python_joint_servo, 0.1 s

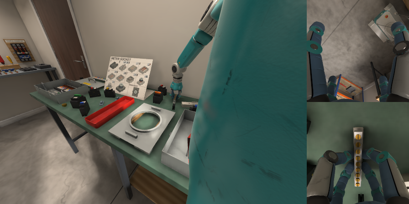R joints 49 80 -110 56 -49 35 2, 316 -735 25, 4 -13 -99, -84 54 -10, 20, tips 0 -16 124, 17 0 124, 0 17 124, -16 0 124. L joints 96 53 -64 83 -77 106 -37, 493 218 447, 0 0 -100, 0 -100 0, 126, tips 0 73 123, 73 0 123, 0 -73 123, -73 0 123. Torso joints 597. Base. Head -60 30. Camera 121 -78 367, 43 -75 -50, -87 -50 0
right.servo_j([0.851, 1.403, -1.918, 0.971, -0.861, 0.612, 0.035])
right.gripper.move(0.020)
right.move_thumb(0.000, -0.016, 0.124)
right.move_index(0.017, 0.000, 0.124)
right.move_middle(0.000, 0.017, 0.124)
right.move_ring(-0.016, 0.000, 0.124)
left.servo_j([1.676, 0.932, -1.119, 1.449, -1.337, 1.857, -0.645])
left.gripper.move(0.126)
left.move_thumb(0.000, 0.073, 0.123)
left.move_index(0.073, 0.000, 0.123)
left.move_middle(0.000, -0.073, 0.123)
left.move_ring(-0.073, 0.000, 0.123)
torso.move(0.597)
base.move(0.000, 0.000, 0.000)
head.move(-1.047, 0.523)

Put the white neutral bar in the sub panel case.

right.servo_j([0.851, 1.403, -1.918, 0.972, -0.861, 0.611, 0.036])
right.gripper.move(0.000)
right.move_thumb(0.000, 0.017, 0.100)
right.move_index(-0.024, 0.000, 0.087)
right.move_middle(0.000, -0.025, 0.086)
right.move_ring(0.023, 0.000, 0.088)
head.move(-1.046, 0.523)
